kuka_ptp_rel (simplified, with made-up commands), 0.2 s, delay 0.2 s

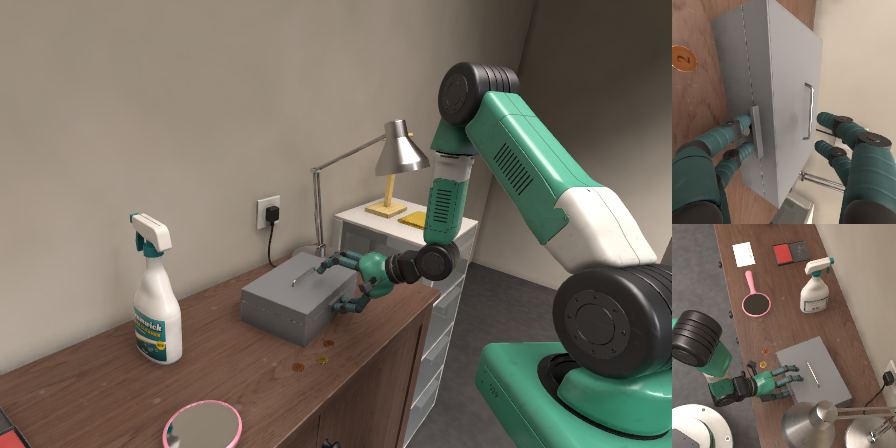R joints 78 52 133 -40 -61 -3, 303 -462 90, 68 -50 -53, 43 -31 85, 73, tips 18 -44 146, 18 45 147, -18 45 146, -18 -45 146. Torso joints 826. Camera 472 326 534, -18 -92 -34, -98 16 10

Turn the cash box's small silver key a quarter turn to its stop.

PTP_REL {A1 0.01, A2 0.01, A3 -0.05, A4 -0.03, A5 0.04, A6 0.04}
GRIP(73.4)
SET_thumb({thumb_x 0.0, thumb_y -1.5, thumb_z 0.1})
SET_ring({ring_x 0.0, ring_y -1.8, ring_z 0.0})
